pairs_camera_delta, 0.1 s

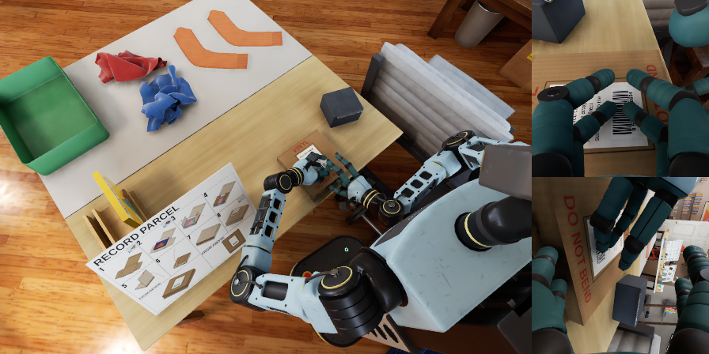R 230 -13 993, -58 -53 62, -22 -63 -74, 112, tips 18 -66 131, 19 66 131, -19 66 131, -19 -66 131. L 196 -43 1031, 72 -29 63, 57 77 -30, 10, tips 18 13 131, 19 -13 131, -19 -11 131, -19 10 130. Base. Camera 1789, 1 -39 -92

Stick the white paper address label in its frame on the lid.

R: position x=+0 y=+0 z=+0 thumb thumb_x=+0 thumb_y=+0 thumb_z=+0 middle middle_x=+0 middle_y=+0 middle_z=+0 ring ring_x=+0 ring_y=+0 ring_z=+0 | L: position x=+3 y=+6 z=+4 rotation rx=-1.1 ry=+0.2 rz=+0.8 grip=+1 thumb thumb_x=+0 thumb_y=+0 thumb_z=+0 index index_x=+0 index_y=+0 index_z=+0 middle middle_x=+0 middle_y=+9 middle_z=-3 ring ring_x=+0 ring_y=+8 ring_z=+2 | base forward=+0 left=+0 turn_left=+0.0
